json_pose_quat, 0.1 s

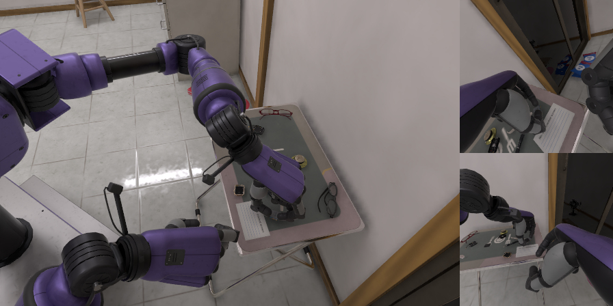R 749 344 87, -22 60 -77, 93 36 2, 19, tips 29 50 196, 29 115 198, 11 76 130, -17 70 115, -38 68 104. L 879 507 24, 6 -3 -100, -97 -23 -5, 3, tips 29 -60 196, 31 -102 198, 11 -77 112, -17 -72 100, -38 -72 90. Camera 1003 58 844, -35 54 -76, 84 54 0
{"right": {"position": [0.749, 0.344, 0.087], "rotation": [0.278, -0.527, -0.778, -0.200], "gripper": 0.019, "thumb": [0.029, 0.050, 0.196], "index": [0.029, 0.115, 0.198], "middle": [0.011, 0.076, 0.130], "ring": [-0.017, 0.070, 0.115], "little": [-0.038, 0.068, 0.104]}, "left": {"position": [0.879, 0.507, 0.024], "rotation": [0.007, -0.784, 0.621, -0.031], "gripper": 0.003, "thumb": [0.029, -0.060, 0.196], "index": [0.031, -0.102, 0.198], "middle": [0.011, -0.077, 0.112], "ring": [-0.017, -0.072, 0.100], "little": [-0.038, -0.072, 0.090]}}

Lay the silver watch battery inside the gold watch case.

{"right": {"thumb": [0.030, 0.049, 0.196], "index": [0.029, 0.114, 0.198], "middle": [0.010, 0.077, 0.130], "little": [-0.037, 0.068, 0.104]}, "left": {"position": [0.847, 0.514, 0.037], "rotation": [0.009, -0.800, 0.600, -0.027], "gripper": 0.000, "thumb": [0.029, -0.064, 0.194], "index": [0.032, -0.098, 0.196], "middle": [0.011, -0.079, 0.110], "ring": [-0.018, -0.075, 0.098], "little": [-0.038, -0.072, 0.089]}}
